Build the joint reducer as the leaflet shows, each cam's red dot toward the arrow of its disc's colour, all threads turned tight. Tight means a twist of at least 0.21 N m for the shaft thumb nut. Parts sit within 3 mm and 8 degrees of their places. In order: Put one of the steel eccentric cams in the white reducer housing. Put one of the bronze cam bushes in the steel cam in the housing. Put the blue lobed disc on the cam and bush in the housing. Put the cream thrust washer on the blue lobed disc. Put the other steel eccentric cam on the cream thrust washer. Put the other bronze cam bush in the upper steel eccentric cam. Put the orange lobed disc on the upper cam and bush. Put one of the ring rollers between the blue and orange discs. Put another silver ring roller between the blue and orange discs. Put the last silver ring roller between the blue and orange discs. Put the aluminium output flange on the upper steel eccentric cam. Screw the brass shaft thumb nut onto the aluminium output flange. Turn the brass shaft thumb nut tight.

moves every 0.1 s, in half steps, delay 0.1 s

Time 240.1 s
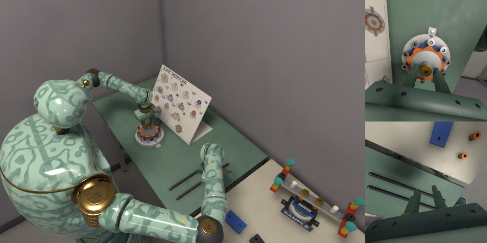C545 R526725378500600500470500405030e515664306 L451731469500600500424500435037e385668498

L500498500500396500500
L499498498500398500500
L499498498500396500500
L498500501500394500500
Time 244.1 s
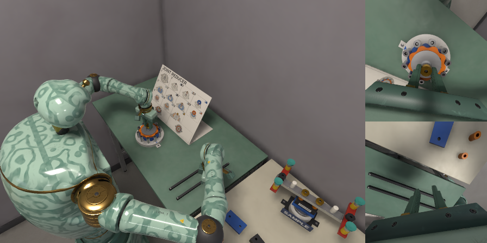C545 R526725378500600500470500405030e515664306 L451731469500600500424500565025e384676496

L499500498500604500500
L497500499500604500500
L497500499500606500500
L497500499500604500500
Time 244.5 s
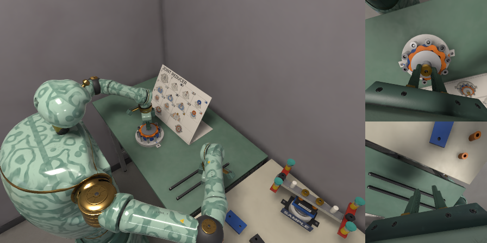C545 R526725378500600500470500405030e515664306 L451731469500600500492500600025e384680496

L499500498501606502500
L499500498501606502500
L497500499498582501500e500522493
L497500499498540501500
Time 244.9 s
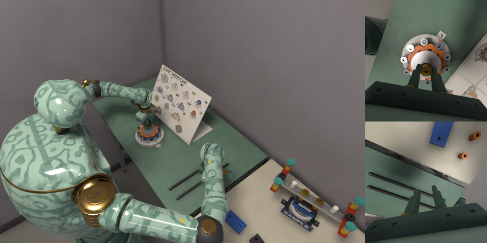C545 R526725378500600500470500405030e515664306 L451731469500600500565500576025e384684494

hold
hold
hold
L497500499500498500512
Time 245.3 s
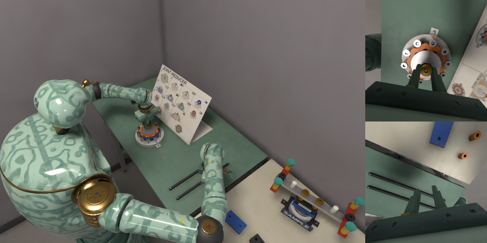C545 R526725378500600500470500405030e515664306 L451731469500600500578500563025e384686494

hold
hold
hold
L500498500500476500500
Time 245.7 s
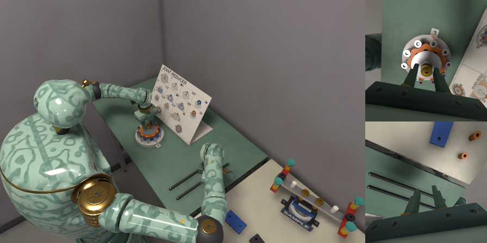C545 R526725378500600500470500405030e515664306 L451731469500600500577500563037e383686494

L500498500500436500500
L500498500500406500500
L500500500500396500500
L500500500500396500500
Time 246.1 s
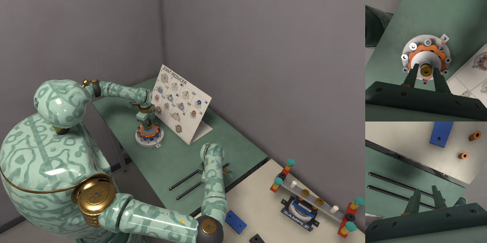C545 R526725378500600500470500405030e515664306 L451731469500600500537500593037e384683495

L499498498500394500500
L499498498500396500500
L500498500502398499500
L500498500502396499500
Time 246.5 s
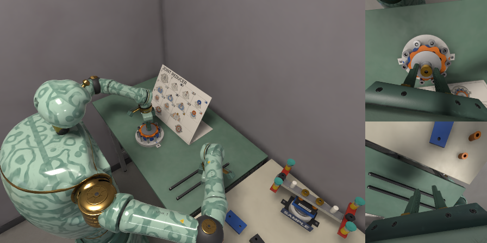C545 R526725378500600500470500405030e515664306 L451731469500600500460500592037e384678496

L499500498500396500500
L497500499500396500500
L498498501500396500500
L500498500500396500500
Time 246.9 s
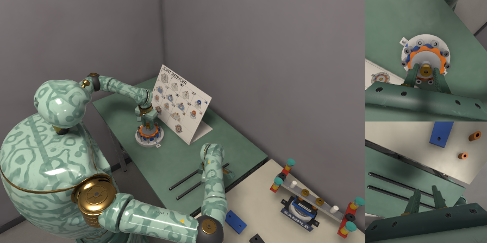C545 R526725378500600500470500405030e515664306 L451731469500600500407500537037e384674497

L499498498500394500500
L499500498502394499500
L500498500502396499500
L500498500500398500500
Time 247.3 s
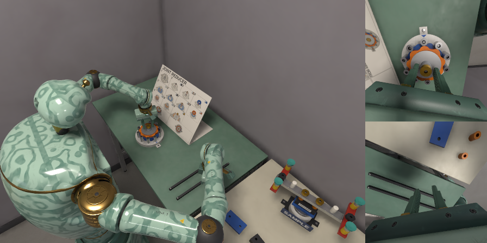C545 R526725378500600500470500405030e515664306 L451731469500600500409500459037e385670497

L499500498500396500500
L499498498500396500500
L500498500500396500500
L500498500499394498500
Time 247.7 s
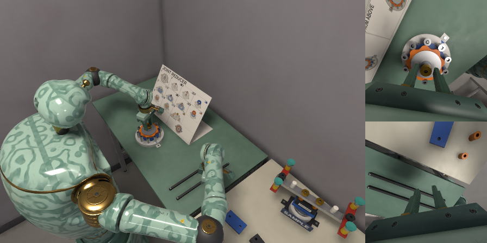C545 R526725378500600500470500405030e515664306 L451731469499600500464500407037e386666498

L499500498502396499500
L497500499500396500500
L500498500500396500500
L500498500500396500500
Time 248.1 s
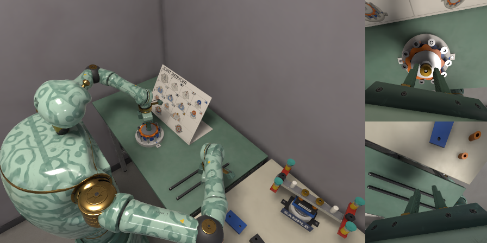C545 R526725377500600500470500405030e515664306 L451731469499600500540500409037e386663498

L499498498500396500500
L499498498502396499500
L500500500502396499500
L500500500499420498500
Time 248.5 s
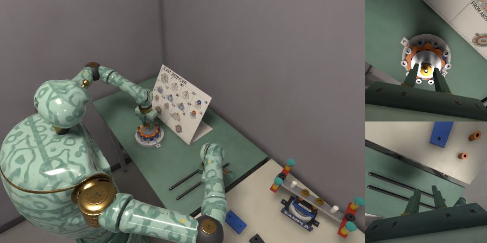C545 R526725378500600500470500405030e515664306 L451731469499600500593501464037e387659498

L498498501499462498500
L497498499500490500500
hold
hold
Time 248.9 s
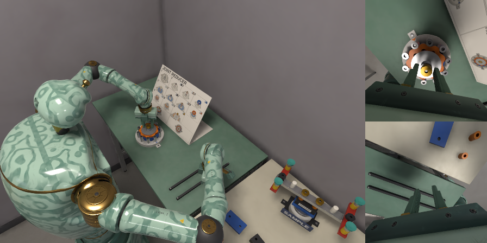C545 R526725378500600500470500405030e515664306 L451731469500600500600500491037e387657498

L500500500500502500463
hold
hold
hold
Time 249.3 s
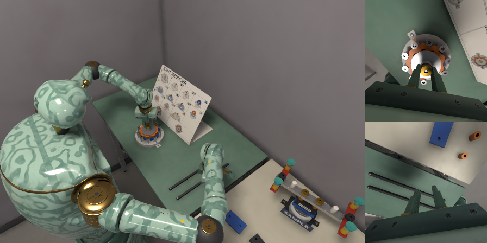C545 R526725378500600500470500405030e515664306 L451731469500600500599500490025e387657497

L499498498500524500500
L499498498500566500500
L499498498500594500500
L499498498500602500500
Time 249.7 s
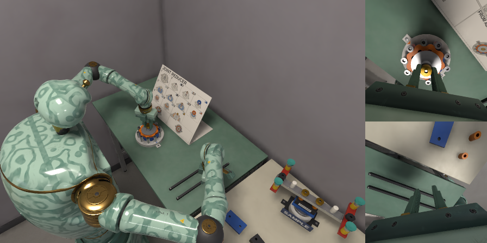C545 R526725378500600500470500405030e515664306 L451731469500600500591500459025e387658498

L499498498500604500500
L499498498500606500500
L499498498500604500500
L499498498500604500500
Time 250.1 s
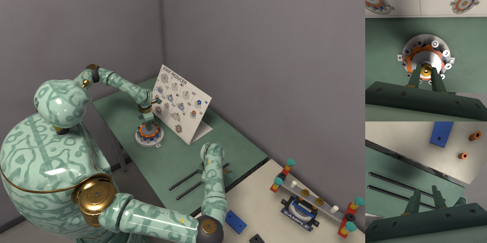C545 R526725378500600500470500405030e515664306 L451731469500600500535500406025e386662498

L499498498501606502500
L499498498501604502500
L499498498501604502500
L499498498498606501500
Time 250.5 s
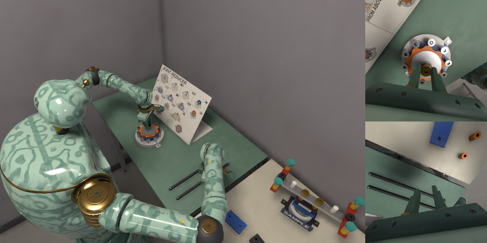C545 R526725378500600500470500405030e515664306 L451731469500600500459500409025e385666498

L499498498498606501500
L499498498501604502500e498524497
L499498498501604502500
L499498498500606500500
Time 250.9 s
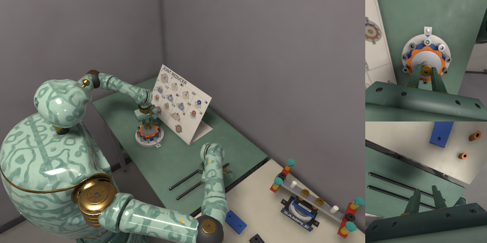C545 R526725378500600500470500405030e515664306 L451731469500600500406500465025e385670497

L499498498498606501500
L499498498498606501500
L499498498500606500500
L499498498500606500500
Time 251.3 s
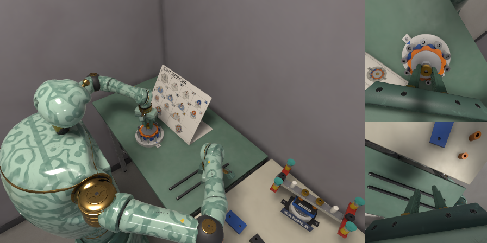C545 R526725378500600500470500405030e515664306 L451732469500600500409500542025e384674497

L499498498501606502500
L499498498501606502500
L499498498500608500500
L499498498500610500500
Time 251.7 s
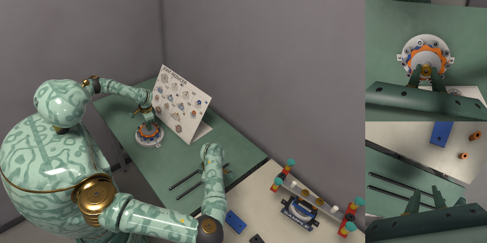C545 R526725378500600500470500405030e515664306 L451732469500600500464500593025e384678496

L497498499500586500500
L499498498498544501500
hold
L499498498500502500500
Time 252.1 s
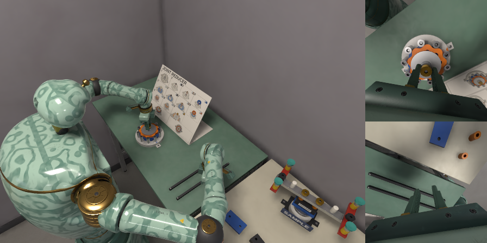C545 R526725378500600500470500405030e515664306 L451731469500600500512500599027e384681495

hold
hold
L499498498500500500519
hold
hold
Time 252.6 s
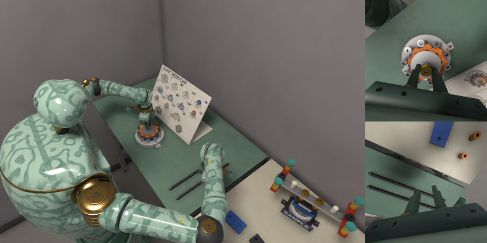C545 R526725378500600500470500405030e515664306 L451731469500600500512500599043e384681495

hold
L499488503
L498466504500498500500
L486452523502484499500
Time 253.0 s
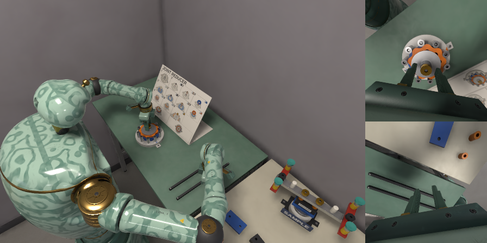C545 R526725378500600500470500405030e515664306 L451729469500600500512500599046e384680495

L467448556502464499500
L452456585500448500500
L446472598498440501500
L446484595500440500500
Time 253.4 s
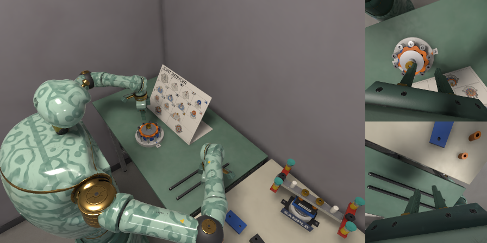C545 R526725378500600500470500405030e515664306 L444720483500600500483500599046e375672499

L449488591500442500500
L458490572500454500500
L471492549501470502500
L485496526503484501500
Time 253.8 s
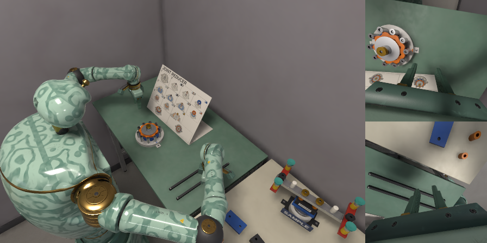C545 R526725378500600500470500405030e515664306 L434717500500600499447501585046e362668499

L495498510
L498498501500498500500
hold
hold
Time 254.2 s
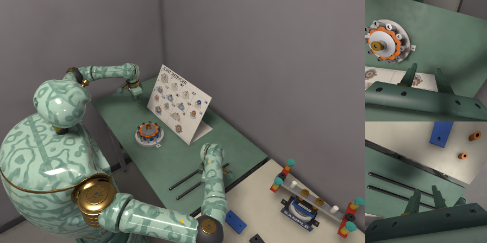C545 R526725377500600500470500405030e515664306 L433717503500600500443500582046e360668499

hold
hold
hold
hold
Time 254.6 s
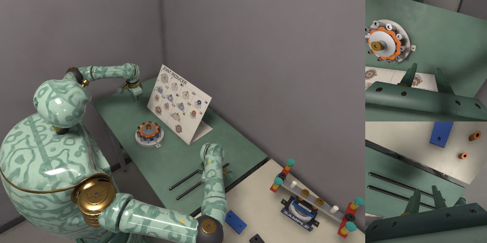C545 R526725378500600500470500405030e515664306 L433717502500600500443500582046e360668499

hold
hold
hold
hold
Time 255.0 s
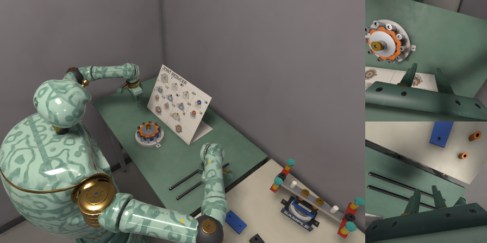C545 R526725378500600500470500405030e515664306 L433717502500600500443500582046e360668499

done
